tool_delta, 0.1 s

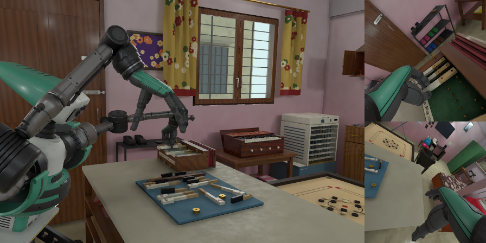R -56 108 699, 0 100 0, 100 0 1, 96, tips 15 -12 123, 21 106 124, 4 106 125, -13 107 122, -28 104 102. L -59 365 1654, -3 100 -4, 42 -2 -91, 9, tips 16 -34 124, 24 -59 126, 7 -59 125, -10 -42 59, -21 -40 54. Base. Camera 466, 0 13 99, 100 -2 0

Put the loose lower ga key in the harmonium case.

R500500500 L501501500500500500491t501493499i499504499m500503499r500500500l500500500 B500500500
